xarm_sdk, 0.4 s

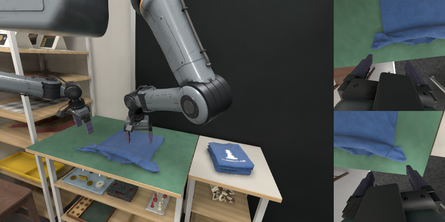R 249 -158 182, 21 0 -98, 32 -95 7, 92. L 250 157 181, 21 0 -98, -31 -95 -7, 92. Base. Camera -373 -460 571, 91 26 -33, 30 -95 7
right.set_servo_cartesian([249.5, -157.7, 181.7, 175.8, -11.7, 19.3])
right.set_gripper_position(835)
left.set_servo_cartesian([250.3, 157.1, 181.5, -175.9, -11.6, -19.2])
left.set_gripper_position(833)
base.move(0.0, 0.0, 0.0)

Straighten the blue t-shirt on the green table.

right.set_servo_cartesian([248.8, -150.1, 182.3, 174.7, -10.9, 25.5])
left.set_servo_cartesian([250.1, 149.4, 182.1, -175.0, -10.5, -25.3])
base.move(-0.1, 0.1, 0.0)
